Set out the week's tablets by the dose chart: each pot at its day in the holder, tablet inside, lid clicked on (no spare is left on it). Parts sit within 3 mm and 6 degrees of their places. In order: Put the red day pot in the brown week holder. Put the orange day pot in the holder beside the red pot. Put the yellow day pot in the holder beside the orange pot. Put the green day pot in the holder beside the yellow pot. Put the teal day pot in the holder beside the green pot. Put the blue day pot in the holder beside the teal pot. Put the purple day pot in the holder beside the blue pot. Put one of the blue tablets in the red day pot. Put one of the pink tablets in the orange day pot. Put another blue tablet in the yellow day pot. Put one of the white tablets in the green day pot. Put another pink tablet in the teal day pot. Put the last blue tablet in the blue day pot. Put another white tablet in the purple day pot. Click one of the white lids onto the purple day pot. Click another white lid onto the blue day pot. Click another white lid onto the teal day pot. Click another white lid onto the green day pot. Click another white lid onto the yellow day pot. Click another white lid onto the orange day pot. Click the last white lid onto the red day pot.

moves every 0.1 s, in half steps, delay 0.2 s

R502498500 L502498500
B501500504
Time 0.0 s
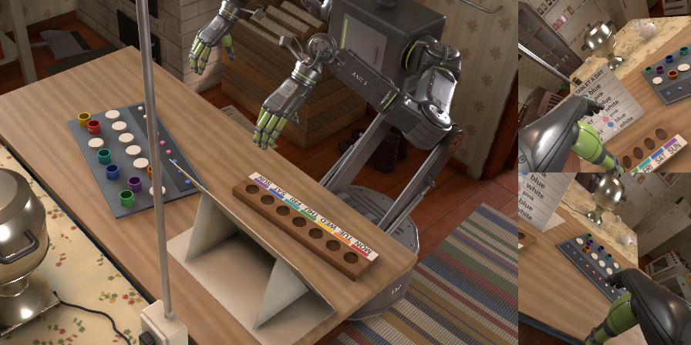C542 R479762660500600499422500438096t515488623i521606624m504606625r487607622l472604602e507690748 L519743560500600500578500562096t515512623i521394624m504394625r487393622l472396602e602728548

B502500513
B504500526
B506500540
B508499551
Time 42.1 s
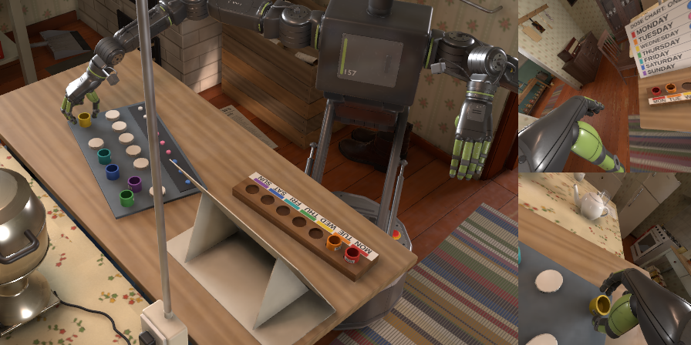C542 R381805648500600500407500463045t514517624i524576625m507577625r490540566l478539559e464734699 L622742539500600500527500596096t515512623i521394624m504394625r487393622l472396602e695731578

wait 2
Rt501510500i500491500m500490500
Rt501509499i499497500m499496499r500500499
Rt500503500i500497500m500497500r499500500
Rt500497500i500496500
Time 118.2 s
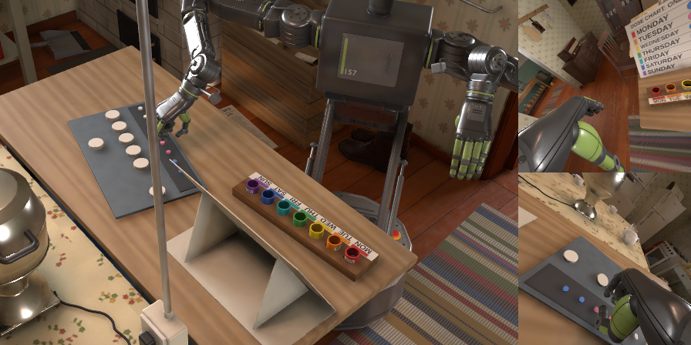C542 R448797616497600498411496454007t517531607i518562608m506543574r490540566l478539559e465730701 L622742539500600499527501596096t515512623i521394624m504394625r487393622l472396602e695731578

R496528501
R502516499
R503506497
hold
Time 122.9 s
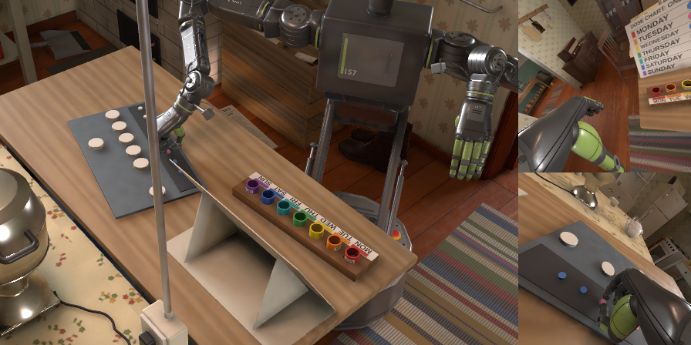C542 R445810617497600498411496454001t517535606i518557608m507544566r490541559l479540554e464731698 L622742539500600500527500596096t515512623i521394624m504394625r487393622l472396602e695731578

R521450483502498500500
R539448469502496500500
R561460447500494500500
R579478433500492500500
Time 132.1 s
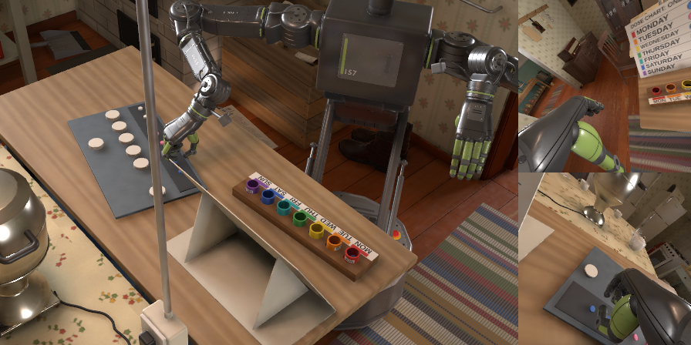C542 R456801596496600498411496454007t518531606i518562608m507544574r490540566l479539560e458739680 L622742539500600500527500596096t515512623i521394624m504394625r487393622l472396602e695731578

R503508497
hold
hold
hold
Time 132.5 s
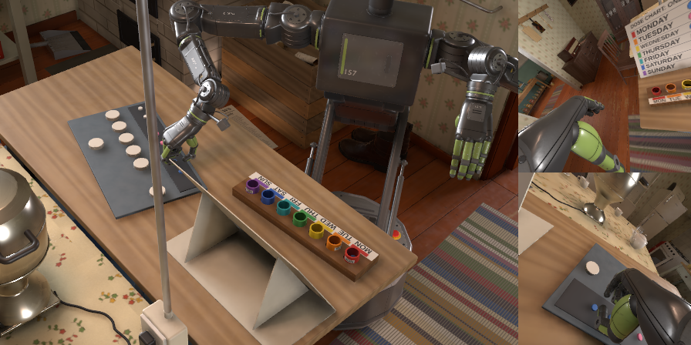C542 R456803596496600498411495455007t518531606i518562608m507544574r490540566l479539560e458739679 L622742539500600500527500596096t515512623i521394624m504394625r487393622l472396602e695731578

hold
hold
R500498498
hold
hold
R503500497
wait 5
R500522500
R500544502
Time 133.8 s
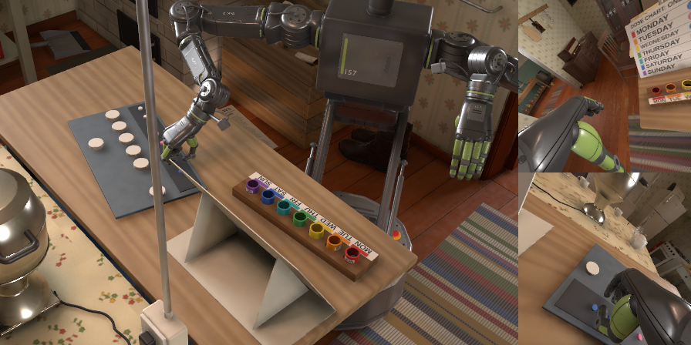C542 R456803596496600497411495455007t518531606i518562608m507544574r490540566l479539560e458739679 L622742539500600500527500596096t515512623i521394624m504394625r487393622l472396602e695731578

R500546500
R500538498
R500524500
R500512498
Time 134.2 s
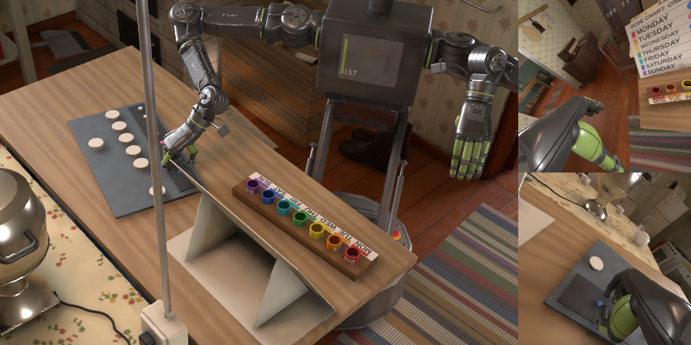C542 R456811597496600498411496455007t518531606i518562608m507544574r490540566l479539560e458741678 L622742539500600500527500596096t515512623i521394624m504394625r487393622l472396602e695731578

hold
Rt500500501
hold
hold
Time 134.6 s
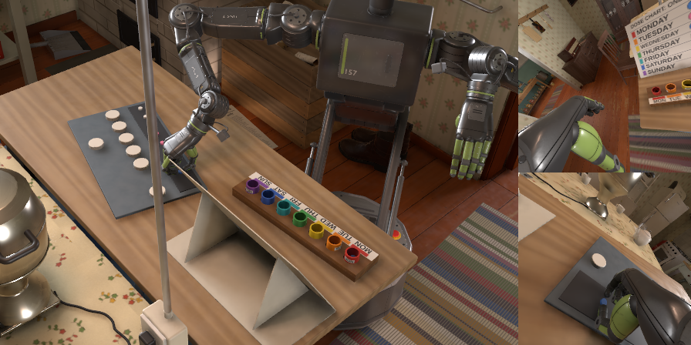C542 R456812596496600497411495455007t518532606i518562608m507544574r490540566l479539560e458741678 L622742539500600499527501596096t515512623i521394624m504394625r487393622l472396602e695731578

R504500499
R504494499
R505492497t499499501
hold
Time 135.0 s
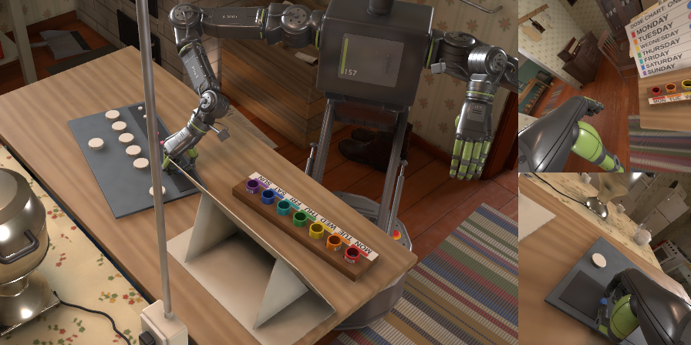C542 R456812597496600498411496455006t518532606i518562608m507544574r490540566l479539560e458741678 L621742539500600500527500596096t515512623i521394624m504394625r487393622l472396602e695731577

hold
hold
Rt500505500i500495500
hold
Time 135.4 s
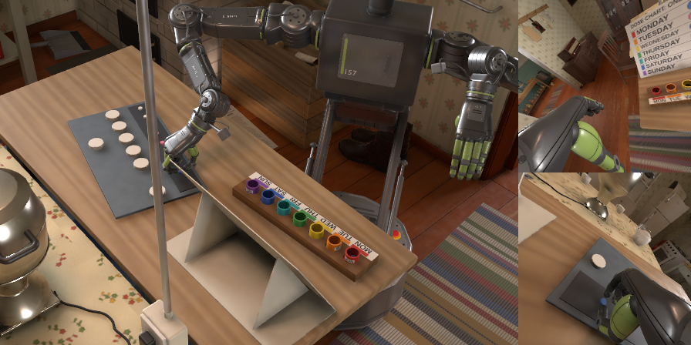C542 R456811597496600498411495455007t517531607i518562608m507544574r490540566l479539560e458741678 L622742539500600500527500596096t515512623i521394624m504394625r487393622l472396602e695731578

Ri501495500
Ri501495500
Rt500498499i500498499
Rt501501498i501497498m500500497r500500497l500500498
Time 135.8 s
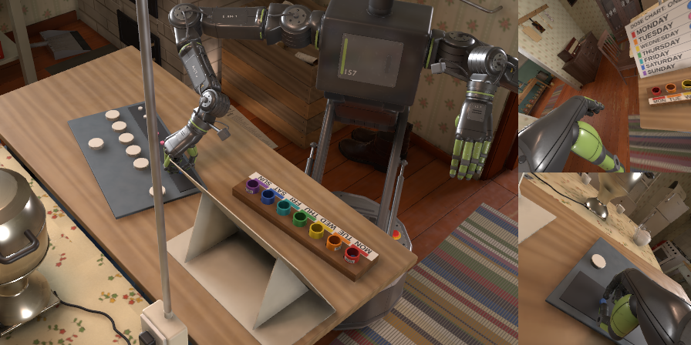C542 R456811596496600497411495455000t517535607i519558609m507544574r490540566l479539560e458741678 L622742539500600500527500596096t515512623i521394624m504394625r487393622l472396602e695731578

Ri500498498
Rt501504498i501497499m500500497r500500497l501500497
Ri500497499m500500497r500500497
Rm500500497l500500498
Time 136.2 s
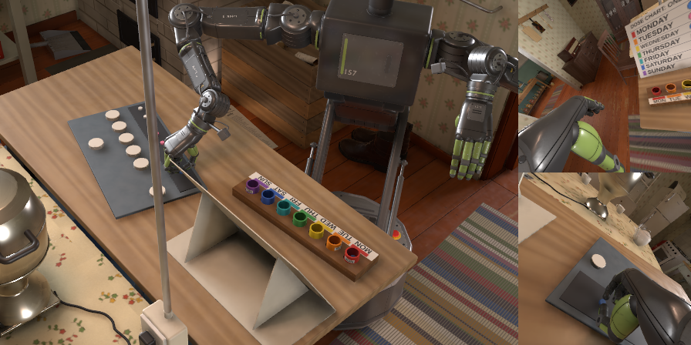C542 R456811597496600498411495455001t518534606i519557608m507544572r491540563l479539557e458741678 L622742539500600500527500596096t515512623i521394624m504394625r487393622l472396602e695731578

Rm500500497r499500497l500500498
Rm500500497l500500498
R500494498
R500486498i501496498m500500498r500501499l500501499
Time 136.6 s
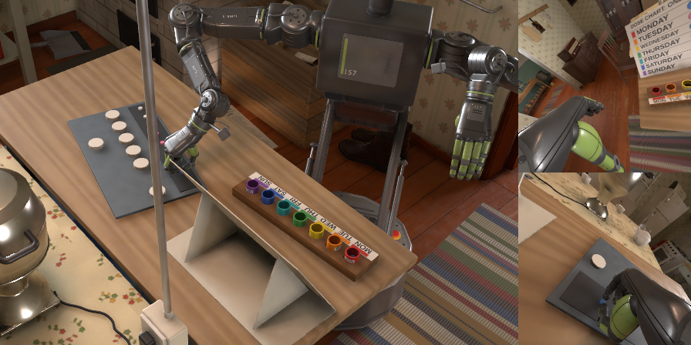C542 R456811597496600497411495455001t518534606i518557608m507544568r490540560l479539555e458741678 L622742539500600500527500596096t515512623i521394624m504394625r487393622l472396602e695731578

R501472496
R505460495500498500500
R519452488502496500500
R536448478502494500500
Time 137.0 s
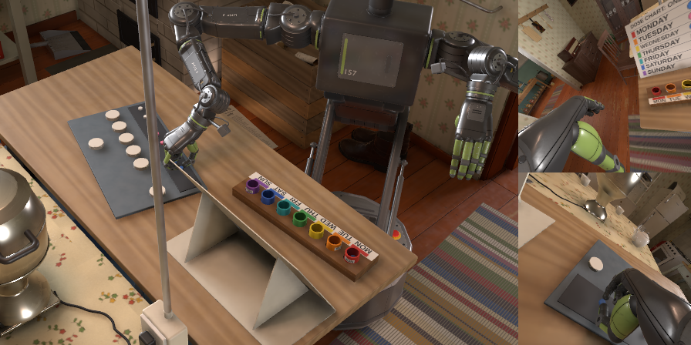C542 R456806596496600497411495454001t518534606i519557608m507544566r490541559l478540554e458740679 L622742539500600500527500596096t515512623i521394624m504394625r487393622l472396602e695731578

R561458462500492500500e494500466
R580476452500492500500
R590488446500492500500
R592496447502492500500
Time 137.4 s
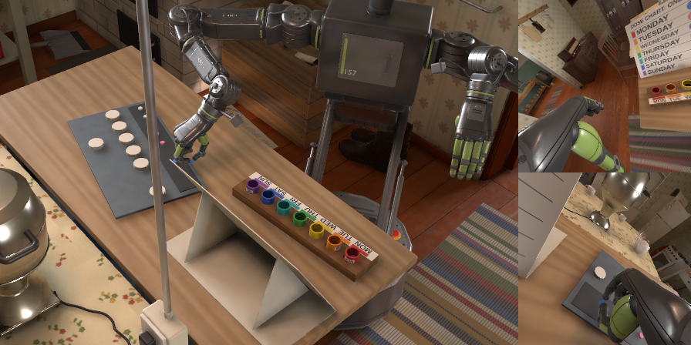C542 R469797589496600497414495449001t518534606i519557608m507544566r490541559l478540554e458741670 L622742539500600499527501596096t515512623i521394624m504394625r487393622l472396602e695731578

R590498444502492500500
R590498444500492498500
R589498442500490498500
R587498441500490500500e530512413
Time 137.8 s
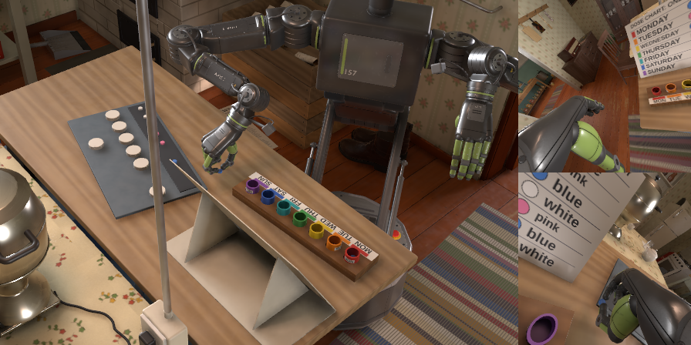C542 R488796578497600498417496444001t518534606i519557608m507544566r490541559l478540554e460746649 L622742539500600500527500596096t515512623i521394624m504394625r487393622l472396602e695731578

R587498440500492500500e537508412
R587498440500492500500e544510416
R587498440500492500500e546510423
R585500439500492500500e552508426
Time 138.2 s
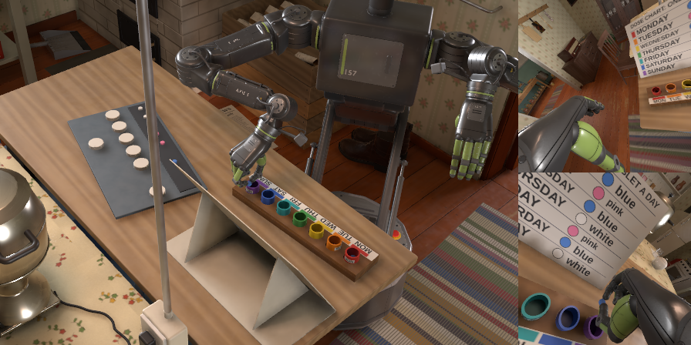C542 R508795565497600498421496439001t518534606i519557608m507544566r490541559l478540554e469749627 L622742539500600500527500596096t515512623i521394624m504394625r487393622l472396602e695731578

R584500437500490500500e557504430
R585498435500490500500e559504437
R585498435500492500500e565502440
R582498438498492500500e565498446
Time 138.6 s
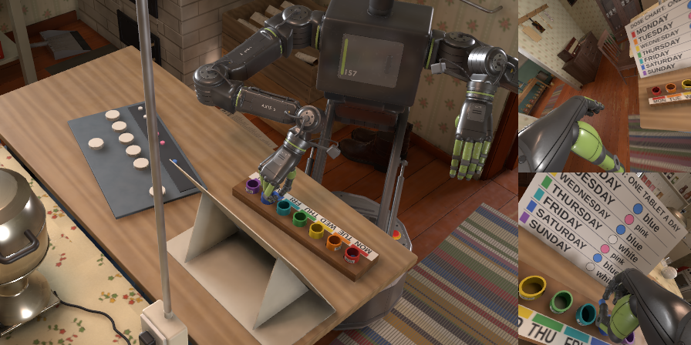C542 R526795552497600498425496433001t518534606i519557608m507544566r490541559l478540554e483750610 L622742539500600500527500596096t515512623i521394624m504394625r487393622l472396602e695731578

R574498444498492500500e558498457
R561500454500494500500e550498467
R544500466e534494478
R527500476e519496488
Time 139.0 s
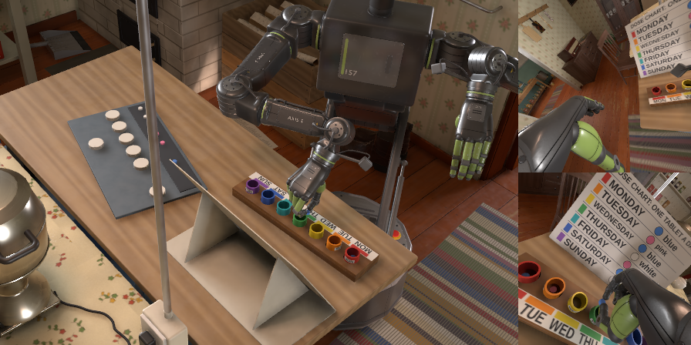C542 R542794540497600498429496430001t518534606i519557608m507544566r490541559l478540554e498750599 L622742539500600500527500596096t515512623i521394624m504394625r487393622l472396602e695731578

R514500487
hold
hold
hold
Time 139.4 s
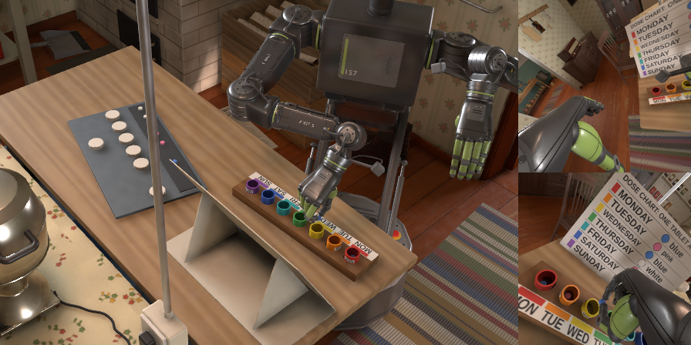C542 R546794537497600498429496430001t518534606i519557608m507544566r490541559l478540554e501749597 L622742539500600500527500596096t515512623i521394624m504394625r487393622l472396602e695731577

Rt500503499r500501499l500501499
R500504498
hold
hold
hold
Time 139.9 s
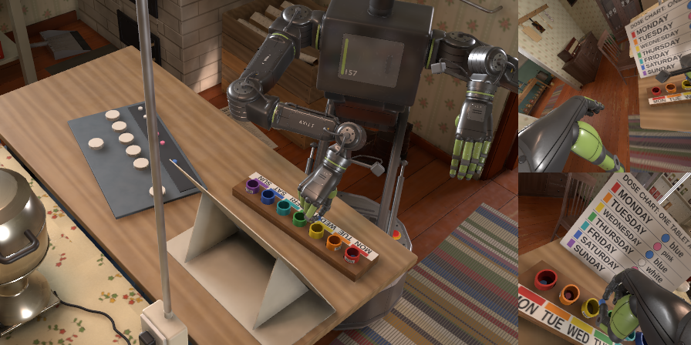C542 R545794537497600498429496429001t518534607i519556608m507544566r490542558l478541553e501750597 L622742539500600500527500596096t515512623i521394624m504394625r487393622l472396602e695731577

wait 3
R503520497
R503536497
R503538497
R501530496
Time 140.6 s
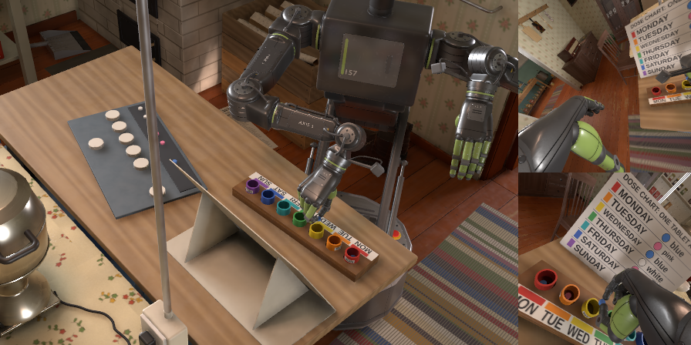C542 R546797537497600498429496429001t517534607i519556608m507544566r490542558l478541553e502752597 L622742539500600500527500596096t515512623i521394624m504394625r487393622l472396602e695731577

R502520499
R503510497
hold
hold
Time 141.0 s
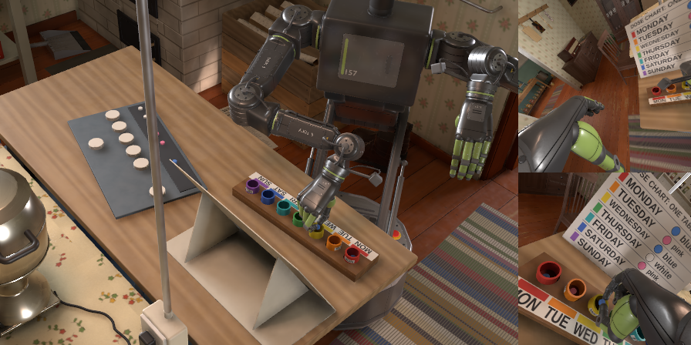C542 R546802537497600498429496430001t517534607i519556608m507544566r490542558l478541553e502754598 L622742539500600500527500596096t515512623i521394624m504394625r487393622l472396602e695731577

R500502498
hold
Rt500502499i500497498
Rt500501500i500499500
Rt500499500i500501500
Rt500497500i500504500
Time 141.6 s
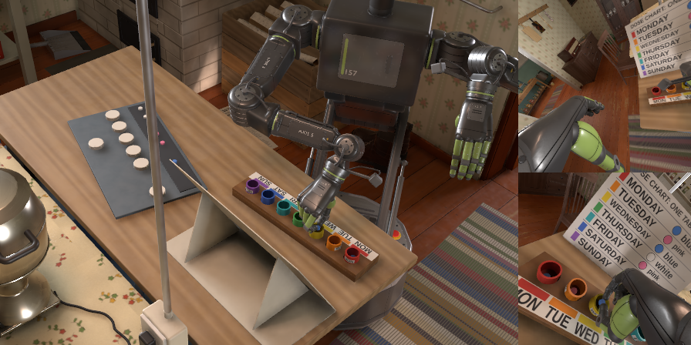C542 R546803537497600498429496430001t517534607i519556608m507544566r490542558l478541553e502754598 L622742539500600500527500596096t515512623i521394624m504394625r487393622l472396602e695731577

Rt500495501i500505500
Rt500498500i499505500m500500504r500500502l501498502
Rm500500506l500499504
Rm499500506r500497504l500500503
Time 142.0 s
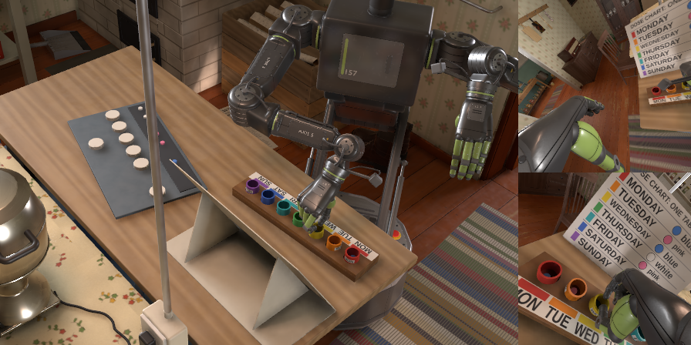C542 R546803537497600498429496430007t517531607i519560608m507544566r490542558l478541553e502754598 L622742539500600500527500596096t515512623i521394624m504394625r487393622l472396602e695731577

R501500496m499500504r500498504l500500503
R501492496
R500482498m500500502r500500502
R498472501r500500502l500500501
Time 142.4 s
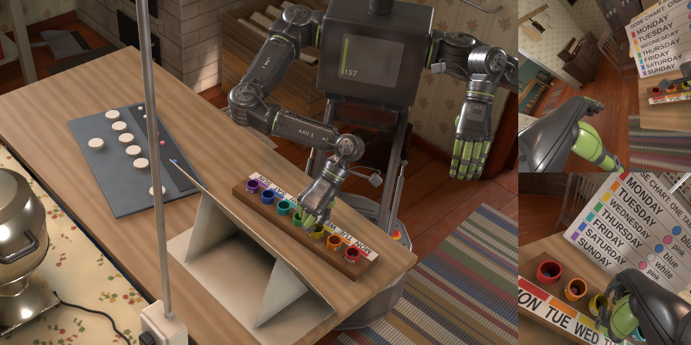C542 R546802537497600498429496430007t517531607i518563608m506544573r490540563l478540557e502754598 L622742539500600500527500596096t515512623i521394624m504394625r487393622l472396602e695731577

R492466508
R471472524500502500500
R451484539500504500500r500501501l501499501e438486534
R433494553500506500500
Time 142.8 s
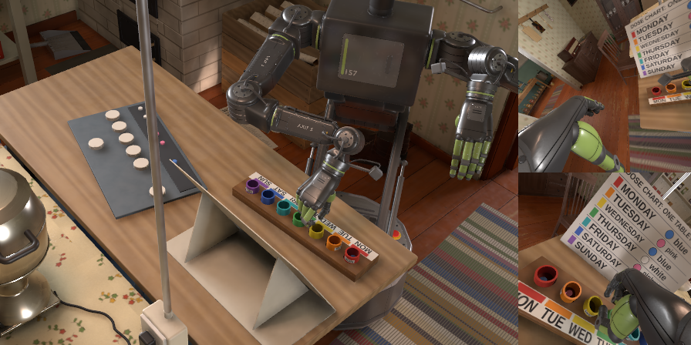C542 R544796539497600497429496429007t517531607i518563608m506544574r490540565l478540558e498751599 L622742539500600500527500596096t515512623i521394624m504394625r487393622l472396602e695731577

R424498563502506500500
R421500569502506500500
R421502567502506500500
R421502567502506500500e428490583
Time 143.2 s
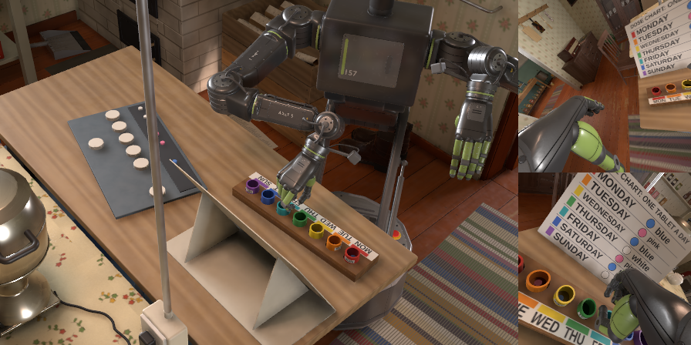C542 R529794552497600497426496433007t517531607i518563608m506544574r490540566l479539559e482751611 L621742539500600500527500596096t515512623i521394624m504394625r487393622l472396602e695731577

R421500567502506500500
R423500567500506500500
R423502567500506500500
R423502569502506500500
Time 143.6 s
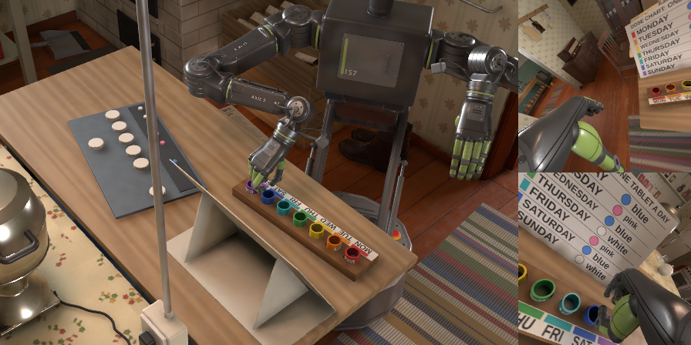C542 R511794567497600497423496436007t517531607i518563608m506544574r490540566l479539559e468749630 L622742539500600500527500596096t515512623i521394624m504394625r487393622l472396602e695731578

R423500569502506500500
R423500569502506500500
R425500570502508500500
R425500570500508500500
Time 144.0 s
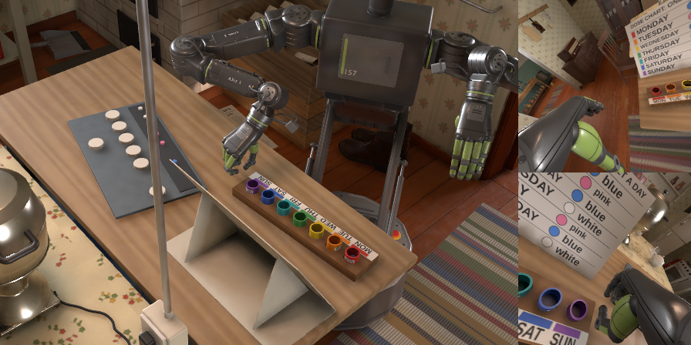C542 R494794583497600497420496439007t517531607i518563608m506544574r490540566l479539559e459745654 L622742539500600500527500596096t515512623i521394624m504394625r487393622l472396602e695731578

R425500570500506500500
R426500572500506500500
R426500572500506500500
R426500572502506500500e534458626
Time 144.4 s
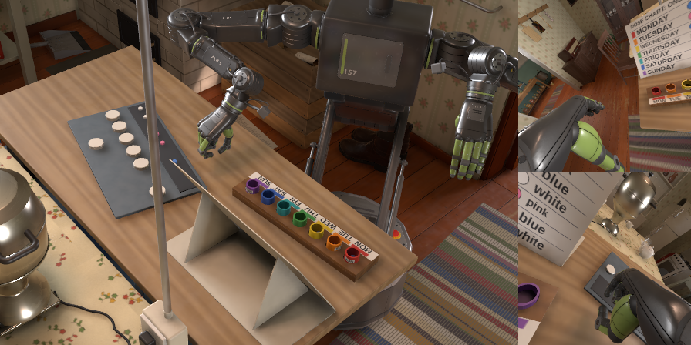C542 R476794599497600497417496444007t517531607i518563608m506544574r490540566l479539559e459738681 L622742539500600500527500596096t515512623i521394624m504394625r487393622l472396602e695731578

R428500575502506500500e546462619
R428500573500506500500
R428500575500506500500
R428500575500506500500
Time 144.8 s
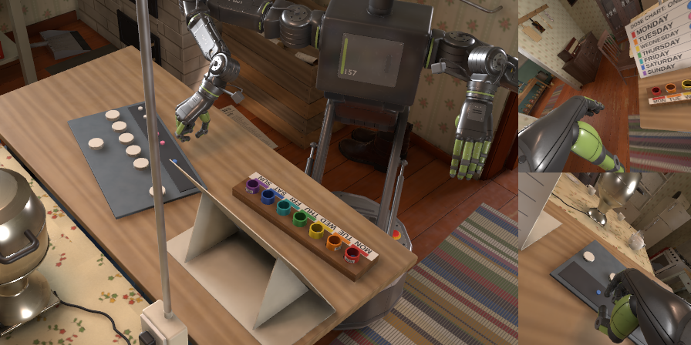C542 R460794616496600498415496447007t517531607i518563608m506544574r490540566l479539559e467729704 L622742539500600500527500596096t515512623i521394624m504394625r487393622l472396602e695731578

R428500575500506500500
R428500573500508500500
R428502573500508500500e546476547
R436510564500506500500e535486534
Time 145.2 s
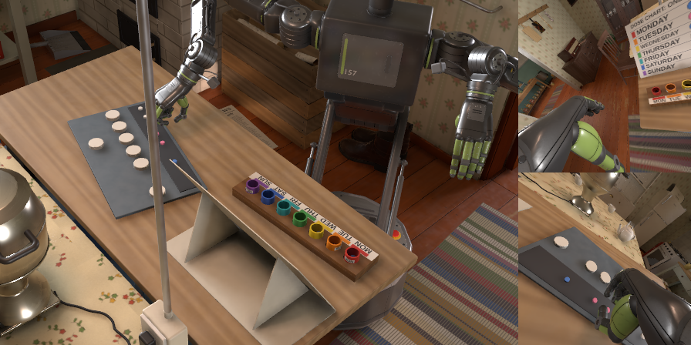C542 R444794633497600498413496451007t517531607i518563608m506544574r490540566l479539559e478722718 L622742539500600500527500596096t515512623i521394624m504394625r487393622l472396602e695731578

R450518551e522494520
R469530531502502500500
R484536515
R495532503
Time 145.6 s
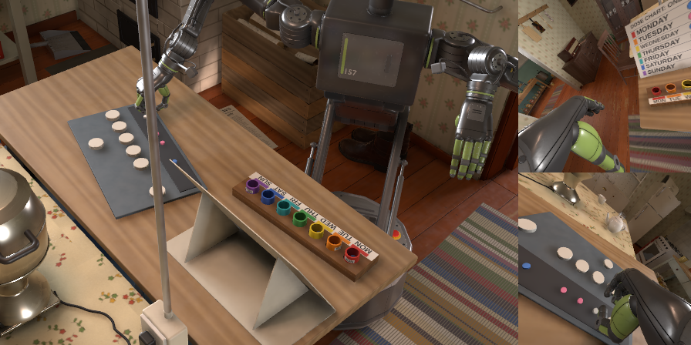C542 R431797647497600498411496455007t517531607i518563608m506544574r490540566l479539559e482720723 L622742539500600500527500596096t515512623i521394624m504394625r487393622l472396602e695731578

R500522498
hold
hold
hold
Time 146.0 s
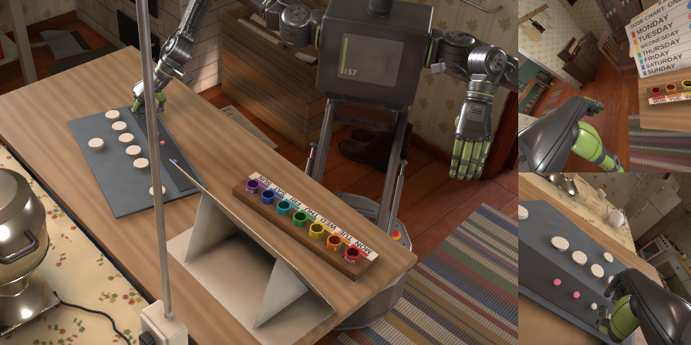C542 R430804648497600498411496455007t517531607i518563608m506544574r490540566l479539559e481722722 L622742539500600500527500596096t515512623i521394624m504394625r487393622l472396602e695731578

R500500498
hold
hold
R503500497
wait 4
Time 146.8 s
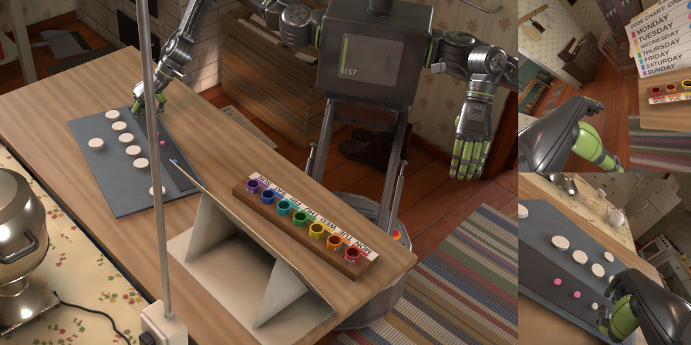C542 R429804648497600498411496455007t517531607i518563608m506544574r490540566l479539559e481722722 L622742539500600500527500596096t515512623i521394624m504394625r487393622l472396602e695731578

hold
R500498498
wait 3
R501518496
R501538496
R501540496
R500532498
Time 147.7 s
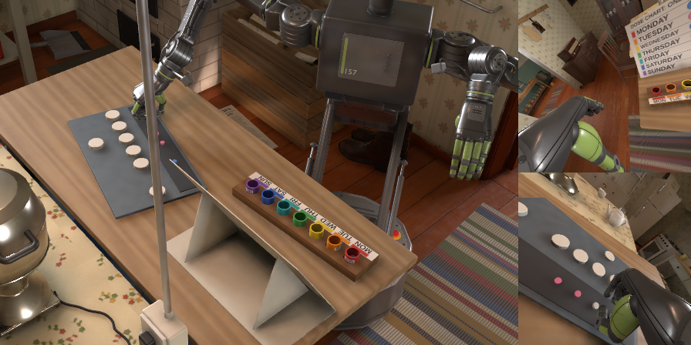C542 R429808648497600498411496455007t517531607i518563608m506544574r490540566l479539559e480724721 L622742539500600500527500596096t515512623i521394624m504394625r487393622l472396602e695731578

R502520499
R502510499
R503506497
hold
